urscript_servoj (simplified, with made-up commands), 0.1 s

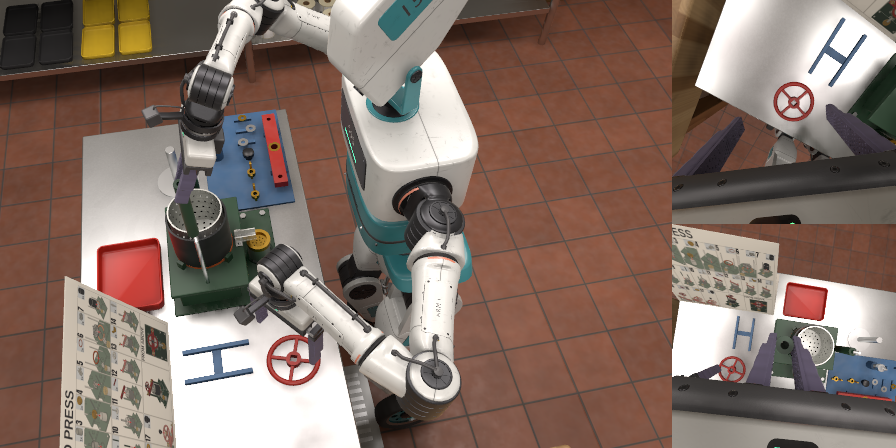R joints 128 -3 -93 66 108 -94 70, 489 69 418, 34 -1 -94, -1 -100 0, 23. L joints 102 74 -91 128 100 -96 -87, 340 300 205, 0 0 -100, 62 -79 0, 128. Torso joints 388. Base. Camera 388 879 1409, -13 -56 -82, -98 22 1
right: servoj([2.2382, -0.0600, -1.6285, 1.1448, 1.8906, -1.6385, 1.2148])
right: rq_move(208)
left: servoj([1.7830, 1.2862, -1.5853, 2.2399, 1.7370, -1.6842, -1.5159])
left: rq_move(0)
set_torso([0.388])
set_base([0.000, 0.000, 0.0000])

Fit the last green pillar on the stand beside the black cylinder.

right: servoj([2.2207, -0.0469, -1.6340, 1.1918, 1.8772, -1.6168, 1.2455])
right: rq_move(224)
set_base([0.000, 0.000, -0.0001])
